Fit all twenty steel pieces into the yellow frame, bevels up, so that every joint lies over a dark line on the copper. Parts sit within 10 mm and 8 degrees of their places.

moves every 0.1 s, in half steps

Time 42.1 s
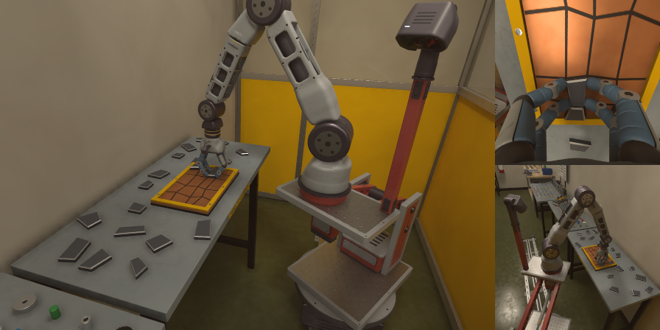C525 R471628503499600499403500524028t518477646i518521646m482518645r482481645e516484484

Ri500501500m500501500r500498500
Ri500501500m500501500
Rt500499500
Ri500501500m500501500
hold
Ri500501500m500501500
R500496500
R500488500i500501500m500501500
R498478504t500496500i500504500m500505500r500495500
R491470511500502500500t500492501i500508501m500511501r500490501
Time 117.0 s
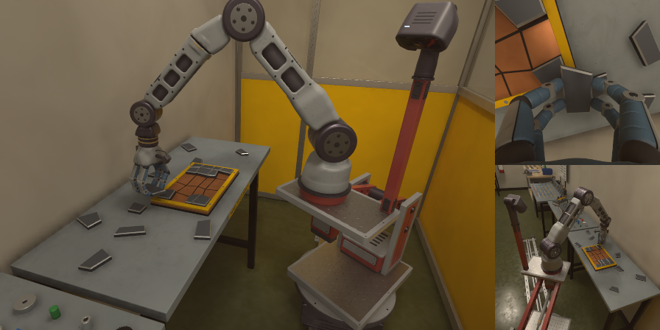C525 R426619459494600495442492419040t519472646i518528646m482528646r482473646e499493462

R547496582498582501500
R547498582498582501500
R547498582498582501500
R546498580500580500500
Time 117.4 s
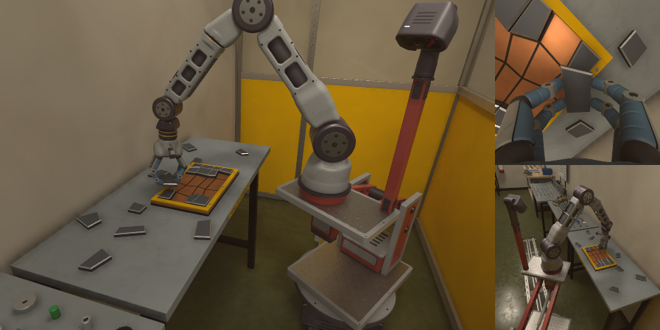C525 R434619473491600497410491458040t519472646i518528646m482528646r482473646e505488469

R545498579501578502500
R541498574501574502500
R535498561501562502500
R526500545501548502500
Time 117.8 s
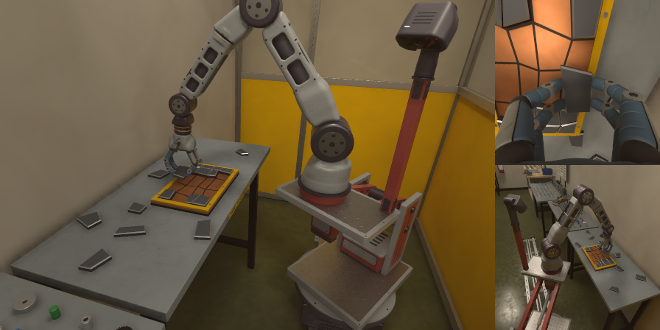C525 R444619490490599503402490515040t519472646i518528646m482528646r482473646e510485475

R517506527501528502500
R507512514500514500500
R501516504
R500516500
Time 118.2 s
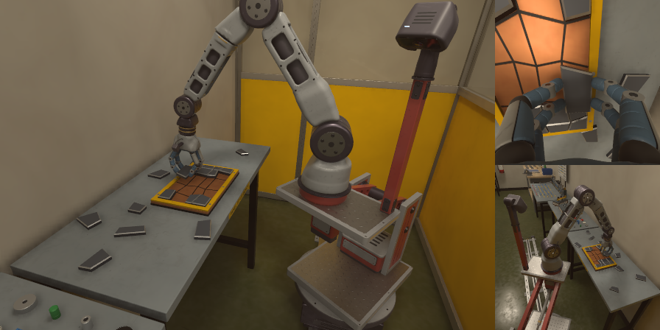C525 R446622494490599504405489528040t519472646i518528646m482528646r482473646e510486477

R502514499
R500512500
R500506500
R500502500
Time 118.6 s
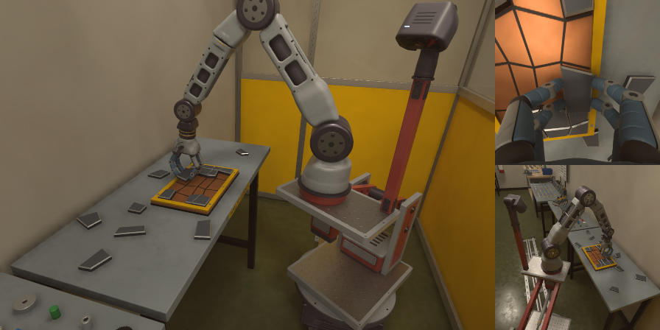C525 R446624494490599505405489528040t519472646i518528646m482528646r482473646e508487477

hold
hold
R500502500500502500500
R499506498
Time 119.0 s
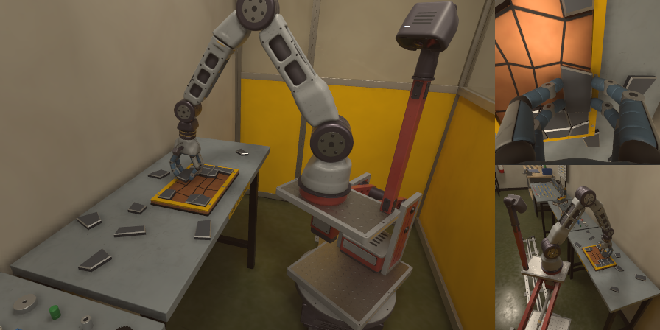C525 R446625494490599505405489529040t519472646i518528646m482528646r482473646e508487477

R499508498498500501500
R502508499
R503506501
R500504500
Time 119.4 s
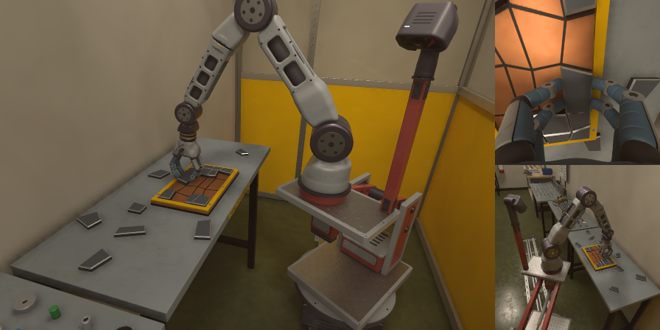C525 R446627494490599504405489529040t519472646i518528646m482528646r482473646e507488477

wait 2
R500502500t500506499i500491498m500491498r500510498
Rt500501500i500499500m500499500r500501500
Rt500499500i500501500m500501500r500499500
Rt500499500
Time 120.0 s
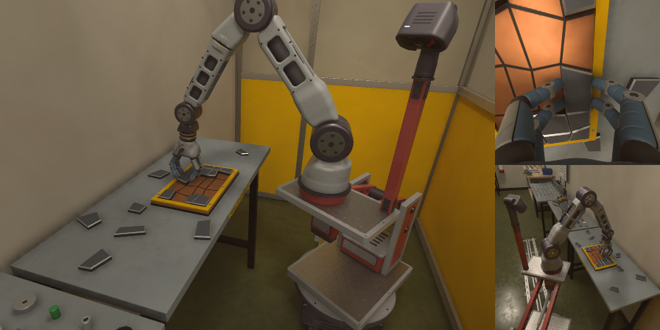C525 R446627494490599504405489529041t519472646i518529646m482529646r482472646e507488478

Rt500498500i500501500m500501500r500499500
Rt500498500m500502500r500498500
Rt500497500i500502500
Rt500497500i500501500m500501500r500498500
Rt500496501r500498500
Rr500498500
Rr500498500
Rr500499500
hold
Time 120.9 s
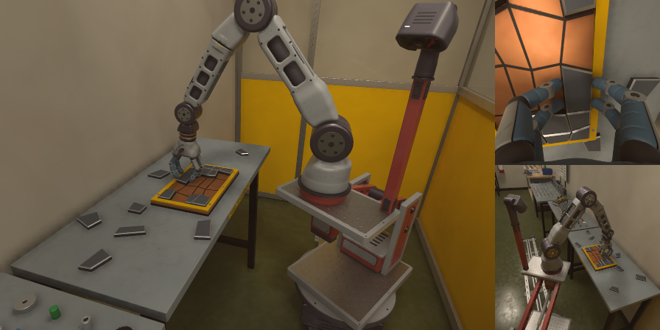C525 R446627494490599504405489529045t519470646i518531646m482531646r482469646e507488478

R500496500t500496501
R500488500
R497478502500502500500t500495500i500503500m500503500r500497500
R487470506499504498500t500495500i500507501m500507501r500493501
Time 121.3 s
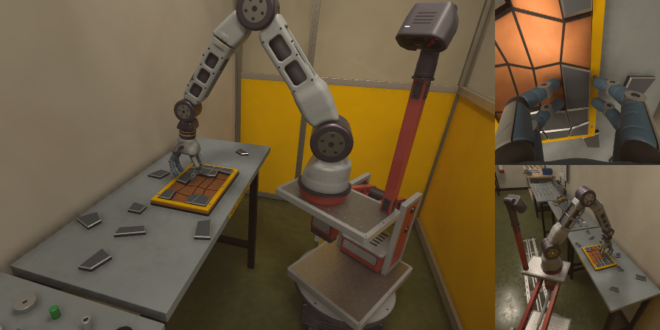C525 R446624494490599504405489529051t519465646i518532646m482532646r482468646e508487477

R465468517499512496500t500495500i500508501m500508501r500492501
R434472531498522494500
R410490543496530491500
R400510550493534490500t500499500m500502500
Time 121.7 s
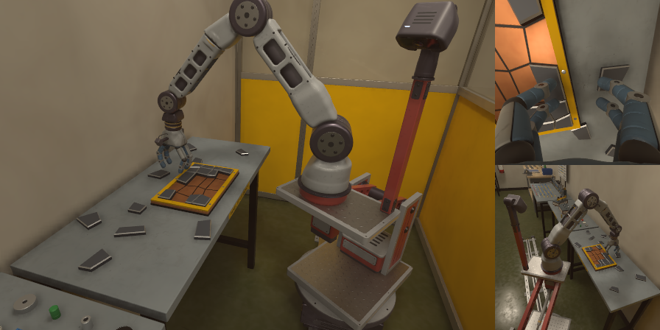C525 R432620501496600503411495545061t519461647i518539647m482539647r482461647e503491480

R407522545494530492500r500499500
R424524538497524495500
R448522526498518497500i500501500
R471520515
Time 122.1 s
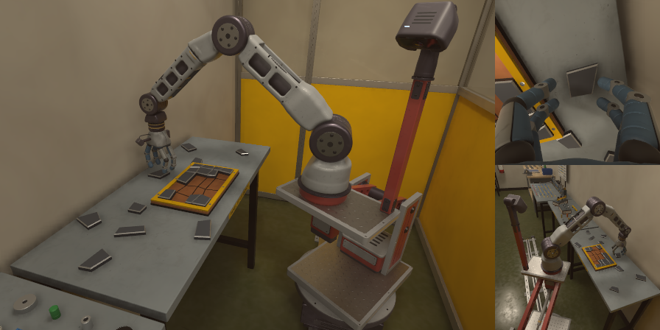C525 R418624508501600500419500559062t519461647i518539647m482539647r482461647e490504485

R487516506500504500500
R496514501
R498510501
R500506500
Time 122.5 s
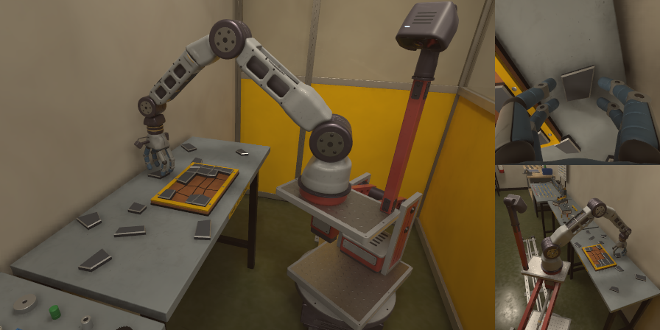C525 R417627508500600500420500559063t519461647i518539647m482539647r482461647e488507486

hold
hold
hold
R499512498498500501500
R499524498
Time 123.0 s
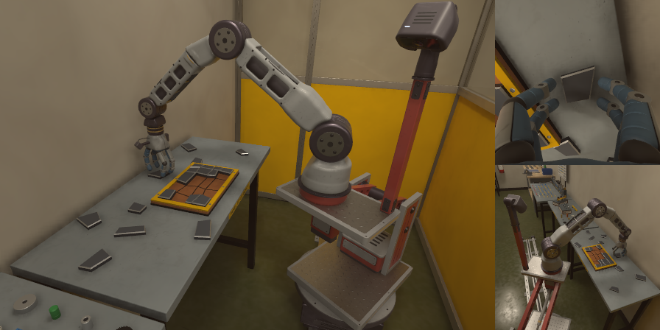C525 R417628508500600500419500559063t519461647i518539647m482539647r482461647e488507486

R500528500
R500522500
R500514500
Rt500502500i500498500m500498500r500502500
Rt500505500i500495500m500495500r500506500
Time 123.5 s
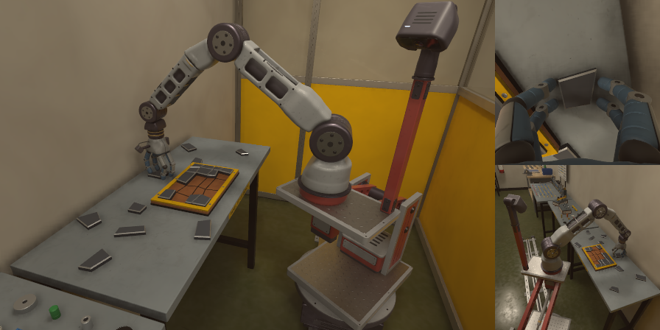C525 R417631508500600500419500559062t519461647i518539647m482539647r482460646e487509487

Rt500509500i500492500m500492500r500509500
Rt500510500i500488500m500488500r500512500
Rt500499500i500488500m500489500r500512501
Rt500502499i500496499m500498499r500502500
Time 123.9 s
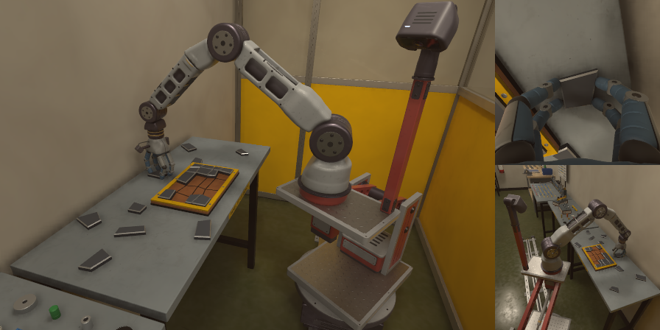C525 R417631508499600500420500559051t519467647i518534647m482530647r482469646e487509487

Rt500509498i500488497m500495498r500504499
Rt500517496i500482495m500488496r500511497
Rt500517496i500479495m500485496r500514497
Rm500486497
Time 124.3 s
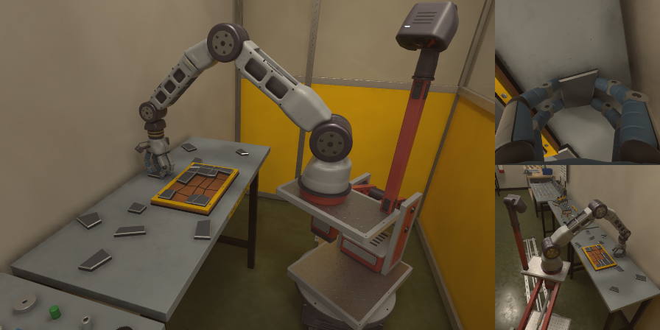C525 R417631508500600499420500559049t519468646i518533646m482529645r482471645e487509487

Rt500515497
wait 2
R502494499
R502482499
R504462492500504500500
R511450480499514498500
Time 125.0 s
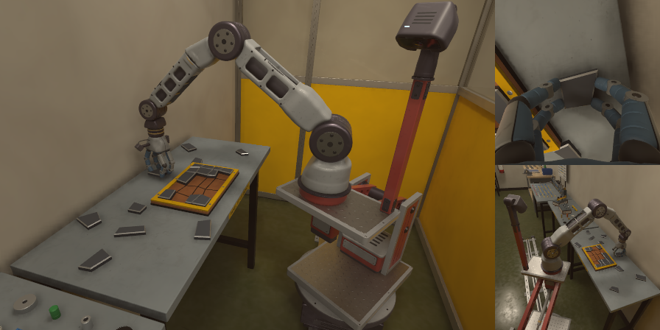C525 R417628508500600499420500560049t519468646i518533646m482529646r482471645e488507486

R529448453498536497500
R546454429498556497500
R560468407497570495500
R566484398495578496500
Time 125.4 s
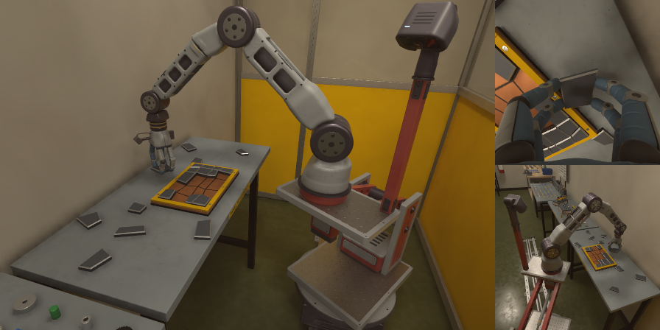C525 R426619494501600497446503584049t519468646i518533646m482529646r482471645e496498479

R568494394493582497500
R568496394493582497500
R566498398493580497500
R562498403493574497500
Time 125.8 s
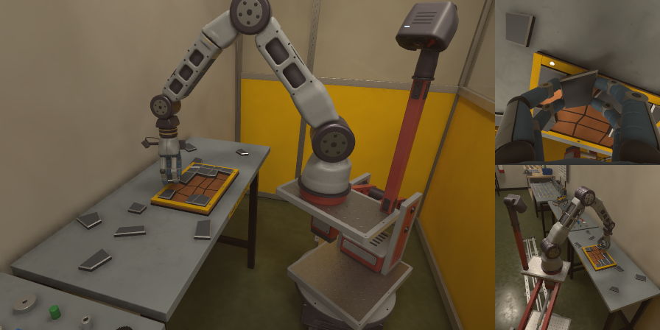C525 R439619473500600493500507600049t519468646i518533646m482529646r482471645e504489469

R552498420493562500500
R540500438494548499500
R524506464497530499500
R512512482497514499500
